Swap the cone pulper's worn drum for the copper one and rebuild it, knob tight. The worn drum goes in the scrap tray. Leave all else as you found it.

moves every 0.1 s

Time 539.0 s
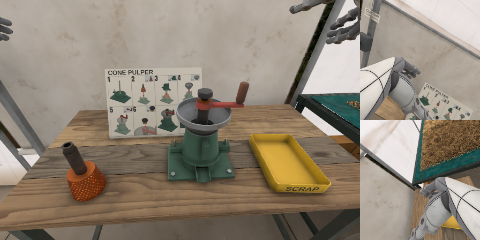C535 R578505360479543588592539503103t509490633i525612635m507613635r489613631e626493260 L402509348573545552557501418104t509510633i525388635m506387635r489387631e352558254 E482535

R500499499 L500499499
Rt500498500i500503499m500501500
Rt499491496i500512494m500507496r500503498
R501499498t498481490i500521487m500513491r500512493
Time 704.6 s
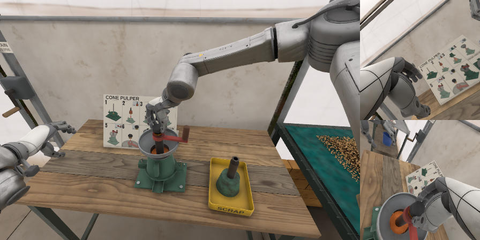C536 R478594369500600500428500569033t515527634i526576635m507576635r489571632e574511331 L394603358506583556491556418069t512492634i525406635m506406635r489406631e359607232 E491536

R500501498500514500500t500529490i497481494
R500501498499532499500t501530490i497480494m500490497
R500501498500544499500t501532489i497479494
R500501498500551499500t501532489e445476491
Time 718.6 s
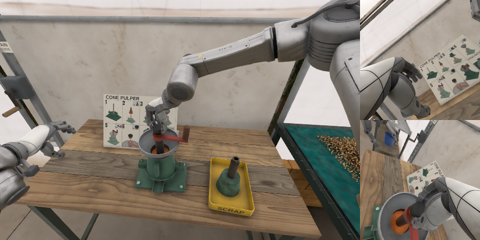C536 R478595369500600500426500568037t514525634i525578636m507578636r489574632e574510330 L394603358506583556491556418069t512492634i525406635m506406635r489406631e359607232 E491536

R502500498499508500500t503531489i498484495m500492496
R502500498499522500500t504539483i498478493m500488495
R501499499500537500500t503533487i498479494m500488496
R500499499501547500500t502527491i498480495m500487497r500497500e448470489
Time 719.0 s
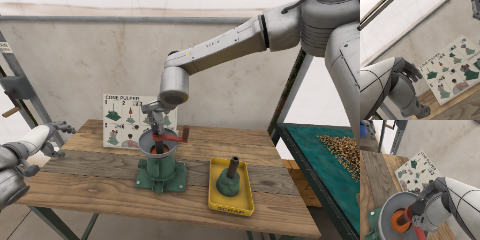C536 R478595369499600499457501590033t515529633i526578635m507579635r489576632e565503328 L394603358506583556491556418069t512492634i525406635m506406635r489406631e359607232 E491536

R501499500501552499500t502530489i497478494
R501499500500556499500t503534486i497476493m499485496
R502499500500557499500t504538484i497475492m499484495e443500495
R503499500500557499500t504538484m499485495
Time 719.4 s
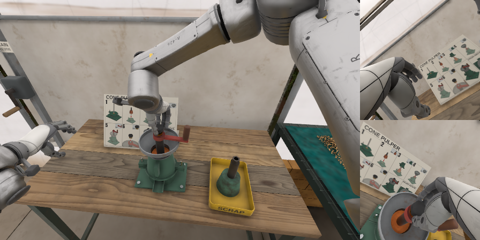C536 R478595369499600500533501594033t515528633i525577635m506578635r489573632e544497325 L395603358506583556491556418069t512492634i525406635m506406635r489406631e359607232 E491536

R503499500500556499500t504537485i497476493m500486496
R504500499500556499500t503536486i497478494m500487496
R504500499500556500500t503534486i497479494m500488496
R504500499499557500500t503532488i498481495m500489497e467533506
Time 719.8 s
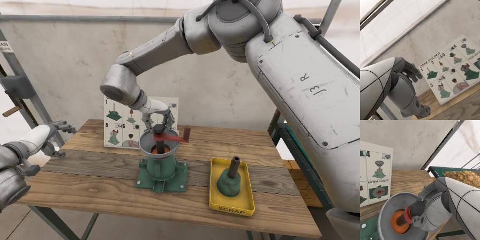C536 R478595369499600501591501542033t515527634i525577635m506577635r489573632e528505325 L395603358506583556491556418069t512492634i525406635m506406635r489406631e360607232 E491536

R505500498499557500500t502530489i498482495m500490497
R504500497499557500500t502530490i498484496
R504500497499556500500t502529490i498485496m500492497
R504500497499556500500t502528491i498486496
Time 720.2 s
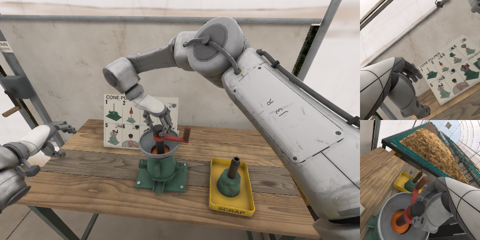C536 R478596369500600501593501462033t515526634i526576635m507576635r489573632e520519328 L395603357506583555491556418069t512492634i525406635m506406635r489406631e360607232 E491536

R504500497499556500500t502527492m500493498
R504500496499556501500t502529491m500492498
R504500496499556501500t502532490i498485496
R503500497499556501500t503533489
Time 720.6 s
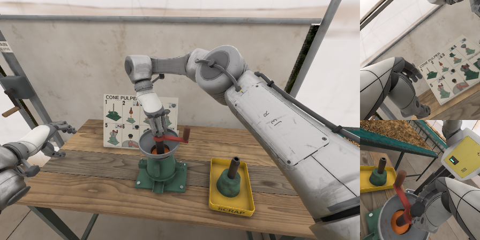C536 R478596369500600501538501407033t514526634i526575635m507576635r489573632e525532333 L395603357506583556491556418069t512492634i525406635m506406635r489406631e359607231 E491536

R503500497499556501500t503534488i498485496m500492497e538506511
R503500496499556501500t503533488
R503500496499557501500t503533488
R503500497499557502500t503534488i497484496
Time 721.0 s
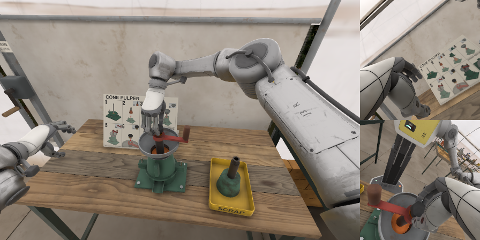C536 R478595369502600501459502409033t515526634i526575635m507576635r489573632e544529337 L395603357506583556491556418069t512492634i525406635m506406635r489406631e359607231 E491536

R503500497499557502500t503535487i497484495e560483498
R502500497500557502500t503534487m500490497
R502500497500556502500t503533488m500491497
R502499497500542502500t501516496i499492498m500495499
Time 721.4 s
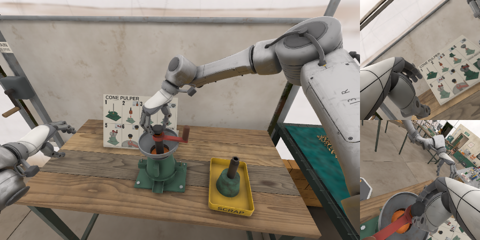C536 R478596369501600500406501465033t515527633i525577635m506577635r489573632e565520335 L394603357506583556491556418069t512492634i525406635m506406635r489406631e359607231 E491536

R501499497500522502500t500499500i500499500m500499500
Ri500499500m501500500r500501500
Rt500499500i500501500
R502499498500500501500m500501500r500502500
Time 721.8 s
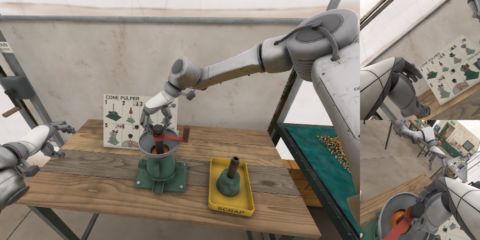C536 R478596369500600500403500475038t514523634i525577635m507578635r489574632e570517334 L394603358506583556491556418069t512492634i525406635m506406635r489406631e359607232 E491536

R502499499t500500499i500502500m500502500r500502500
Rt499496499i500505500m499506499r500506500
Rt498491500i500508500m500509499r500512500
Rt499493501i500506500m500506500r500510500
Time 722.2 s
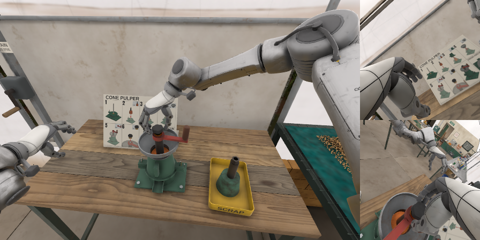C536 R478596369500600500403500475050t513518633i525584635m506586635r489583632e570517334 L394603358506583556491556418069t512492634i525406635m506406635r489406631e359607232 E491536

R502499500m500502501
Rm500499500
Rm500498500
Rt500501500m500499500
hold
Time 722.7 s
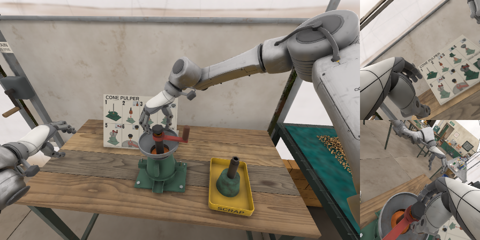C536 R478596369500600500403500475053t513516634i525585635m506585635r489586632e570517334 L394603358506583556491556418069t512492634i525406635m506406635r489406631e359607232 E491536

R501499499500495500500
R501499499500475500500
R501500499500455500500
R500500499500445500500e448529512
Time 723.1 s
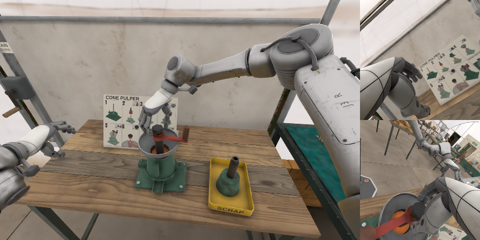C536 R478596369499600500422500437052t513516634i525585635m506585635r489586632e564523337 L394603358506583556491556418069t512492634i525406635m506406635r489406631e358607232 E491536

R500500499500443500500
R500499498500443499500
R501499497501443499500
R501499497501443499500
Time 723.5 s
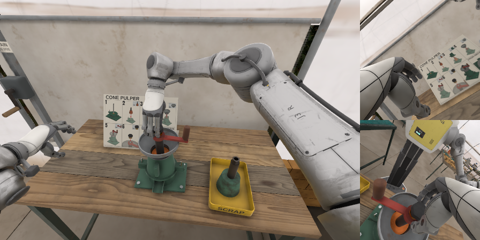C536 R478596369499600500482500402052t513516634i525585635m506585635r489586632e541532338 L395603357506583556491556418069t512492634i525406635m506406635r489406631e359607231 E491536

R501499498501443499500
R501499498500443498500
R501499498501443498500e460490484
R501498497501443499500
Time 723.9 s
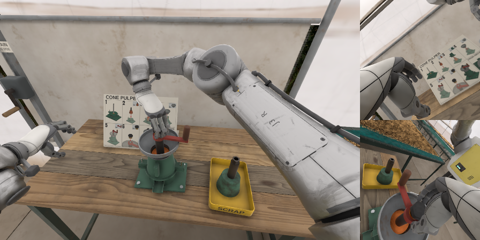C536 R478596369499600500567501426052t513516634i525585635m506585635r489586632e523531333 L395603357506583556491556418069t512492634i525406635m506406635r489406631e359607232 E491536

R502498497501443499500
R503498498501443499500
R502498499501443499500
R502498500501443499500e505463488
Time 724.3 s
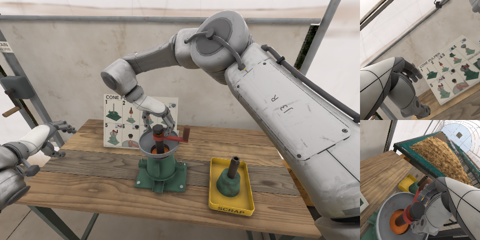C536 R478596369499600499600501498052t513516634i525585635m506585635r489586632e521517328 L395603358506583556491556418069t512492634i525406635m506406635r489406631e359607232 E491536

R501498499501443500500
R501498499501443500500
R501498498501444500500
R502498499500444500500
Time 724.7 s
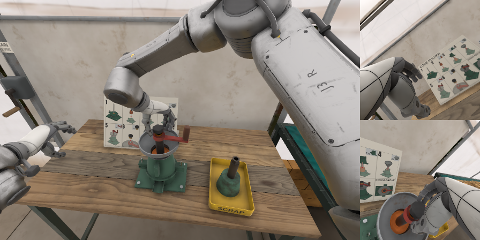C536 R478596369500600500577500564052t513516634i525585635m506585635r489586632e529503325 L395603358506583556491556418069t512492634i525406635m506406635r489406631e359607232 E491536

R502498499500444500500e539482499
R501498499500443501500
R501499498500444501500
R501499498500444501500e554505507
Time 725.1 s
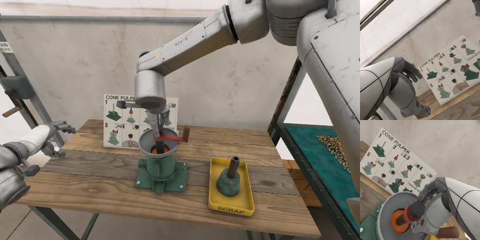C536 R478596369501600499496501600052t513516634i525585635m506585635r489586632e548498326 L395603358506583556491556418069t512492634i525406635m506406635r489406631e359607232 E491536

R501499499500445501500
R502499499500449501500
R502499499500453502500
R502499501500466502500t501503500i500497500m500497500r500496500
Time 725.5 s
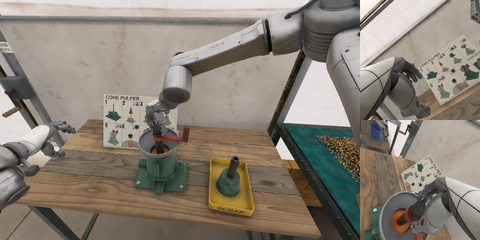C536 R478596369501600500432501573052t513517634i525585635m506585635r489586632e568505329 L395603358506583556491556418069t512492634i525406635m506406635r489406631e359607232 E491536

R502499501500484502500t501507500i500493500m500493500r500493500
Rt502510500i500490500m500490500r500490500
R500499498500501501500t502510500i500490500m500490500r500494500
R501499498500503500500t500509498i499496499m500498499r500496500
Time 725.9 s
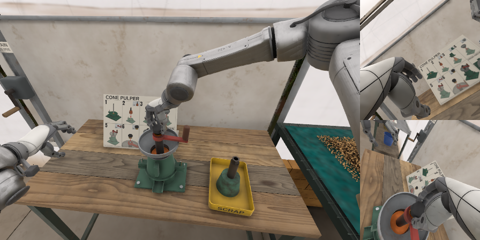C536 R478595369500600501427500569036t514525634i525577636m506577636r489576632e573510330 L394603358506583556491556418069t512492634i525406635m506406635r489406631e359607232 E491536

R502499499499504500500t502523493i499489497m500495497
R502500498499513500500t504537486i498480494m500490496e484485496
R501500498500529500500t504539484i498477493m500488496
R500499499500541500500t504540484i497474492m499485496r500498500
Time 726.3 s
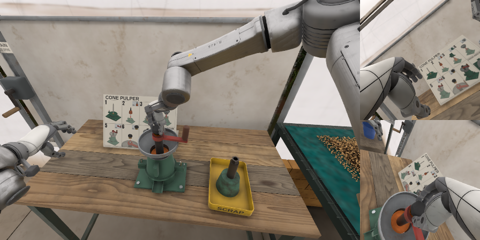C536 R477596369500600499449500586033t515528633i526577635m507578635r489575632e566503328 L394603358506583556491556418069t512492634i525406635m506406635r489406631e358607232 E491536

R500499499500549500500t504539484r500496500
R501499500500554499500t504539484
R502499500500556499500t504538484i497475492
R502499499501557499500t503536486i498478493m500487496e443504495
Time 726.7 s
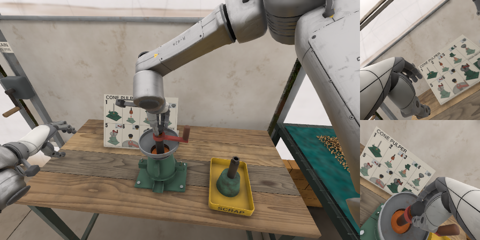C536 R478596369499600499522501597032t515527634i525576635m506577635r489571632e547497325 L395603358506583556491556418069t512492634i525406635m506406635r489406631e359607232 E491536

R502500499500557499500t503533487i498480494m500489496
R503500499500557499500t502531489i498481495m500489497
R503500499500556499500t502529490i498482495m500490497
R503500499500556499500t502528491i498483496
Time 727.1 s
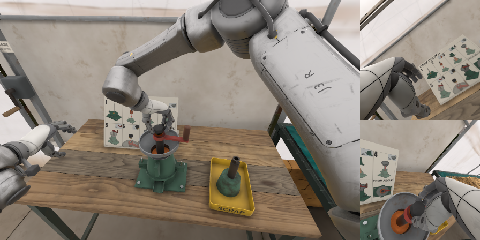C536 R478596369500600500586500551033t515527634i526576635m506577635r489571632e529503325 L395603358506583556491556418069t512492634i525406635m506406635r489406631e360607232 E491536

R503500498499556500500t502527491i498484496m500491497e471534506
R503500498499556500500t502527491
R503500498499556500500t502526492i497485496
R503500498500556500500t502526492
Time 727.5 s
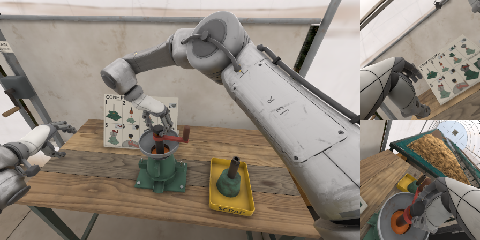C536 R478596369500600500596500473033t515526634i525576635m507576635r489571632e520517327 L395603357506583556491556418069t512492634i525406635m506406635r489406631e360607232 E491536

R503500497500555501500t502528491i497484495
R503500497500556501500t502530490i498483495
R503500497499556501500t502531490
R503500497499556501500t502532489i498482495m500490497
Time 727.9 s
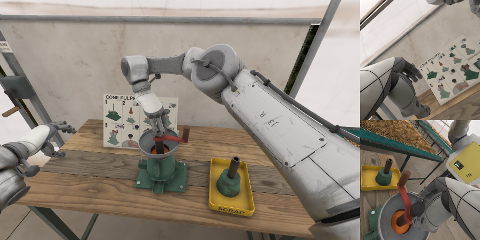C536 R478596369500600501556501417033t515526634i525575635m506576635r489571632e522531332 L395603357506583556491556418069t512492634i525406635m506406635r489406631e359607231 E491536

R503500497499556501500t502532489e533510512
R503500497499557501500t502532489
R503500497499557501500t502532489m500491497
R502500497500557502500t502532489i498483495
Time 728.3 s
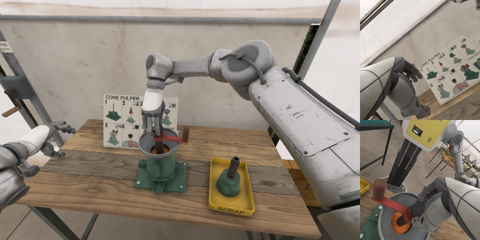C536 R478596369501600500469501405033t515526634i525575635m507576635r489571632e540530337 L395603357506583556491556418069t512492634i525406635m506406635r489406631e359607231 E491536

R502500497500556502500t502532489
R502499497500556502500t502531489
R502500497500557502500t502531489e551477492
R502499497500553502500t501524493i498487497m500493498
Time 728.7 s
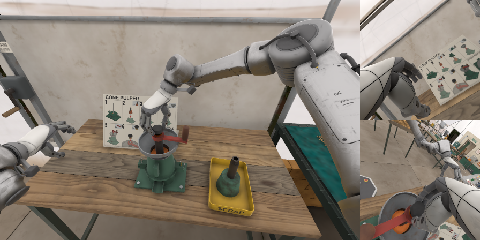C536 R478596369501600500410501456033t515526634i526575635m507576635r489571632e562521336 L394603357506583556491556418069t512492634i525406635m506406635r489406631e359607231 E491536

R502499497500534502500t500508498i499496499m500498499
R501499497500514502500t500499500i500501500m500501500
R501500498500503501500r500501500
Ri500501500m500501500r500502500
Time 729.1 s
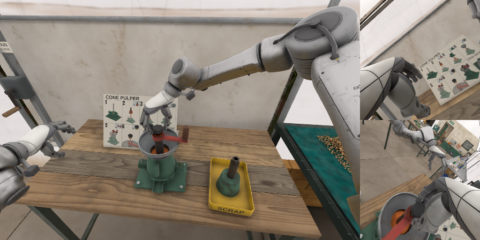C536 R478596369500600499403500476037t514524634i525577635m507578635r489572632e569516334 L394603357506583556491556418069t512492634i525406635m506406635r489406631e359607232 E491536

Rt500501500i500501500m500501500
Rt500498500i500503500m500503500r500504500
Rt499493500i500506500m500507500r500508500
R501499499t498490500i500508500m500508500r500512500
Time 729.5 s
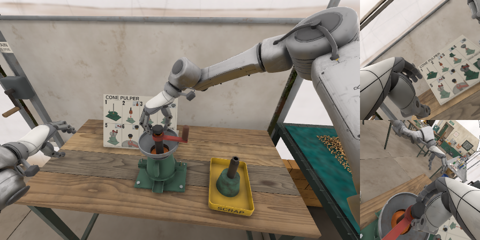C536 R478596369500600500403500476043t514521634i525580635m507581635r489576632e569516334 L394603358506583556491556418069t512492634i525406635m506406635r489406631e359607232 E491536

Rt499494500i500505500m500505500
R501499499501499500500t500499500m500501500
R502499499501482500500
R502499499500460500500i499500500
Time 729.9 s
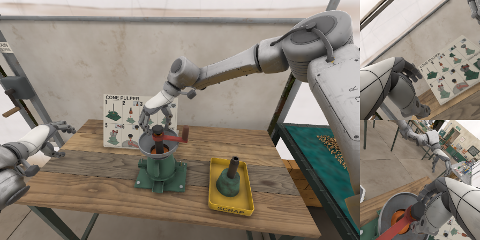C536 R478596369500600501408500460052t513516634i525585635m507586635r489586632e568518335 L394603358506583556491556418069t512492634i525406635m506406635r489406631e359607232 E491536

R501500499500447500500
R500500500500444500500
R500499499500443499500
R501498497500443499500e432524500
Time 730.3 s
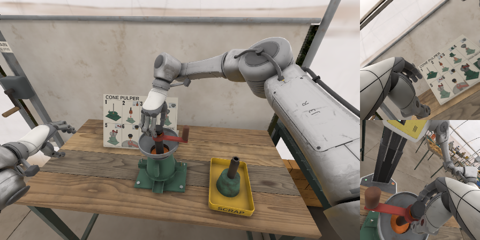C536 R478596369499600501456500410052t513517634i525585635m507585635r489586632e549529338 L395603357506583555491556417069t512492634i525406635m506406635r489406631e359607231 E491536

R501499496500443499500
R501499497500443499500
R502499498500443499500
R501499498501443499500
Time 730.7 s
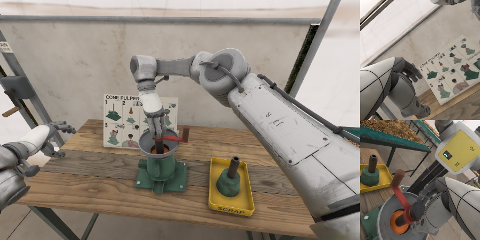C536 R478596369498600500544500410052t513517634i524585635m507585635r489586632e527534335 L395603357506583556491556418069t512492634i525406635m506406635r489406631e359607232 E491536

R502498498501443499500e468482485
R502498497501442498500
R502498498501443499500
R502498498501443499500
